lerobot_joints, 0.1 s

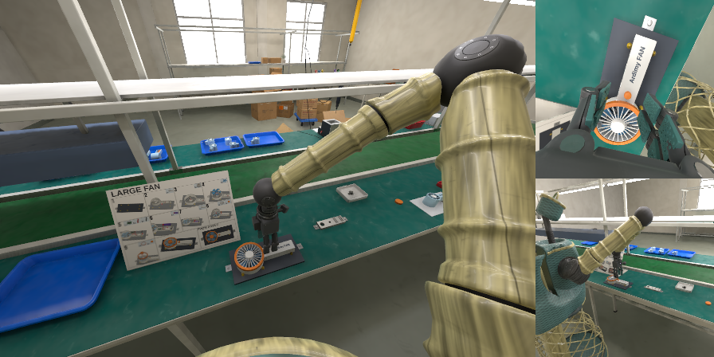R joints 131 29 42 131 -76 -50 -16, 531 -87 92, 0 1 -100, -99 -14 0, 56. Torso joints 544. Head -10 36. Camera 137 -17 659, 80 -14 -58, -18 -98 0
{"j1.pos": 130.5, "j2.pos": 29.0, "j3.pos": 41.9, "j4.pos": 131.3, "j5.pos": -75.6, "j6.pos": -49.8, "j7.pos": -16.1, "grip.pos": 50, "t1.pos": 544.0, "pan.pos": -10.3, "tilt.pos": 35.5}

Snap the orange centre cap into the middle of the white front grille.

{"j1.pos": 132.2, "j2.pos": 34.8, "j3.pos": 38.3, "j4.pos": 131.3, "j5.pos": -76.2, "j6.pos": -51.4, "j7.pos": -22.1, "grip.pos": 50, "t1.pos": 543.2, "pan.pos": -10.2, "tilt.pos": 35.5}
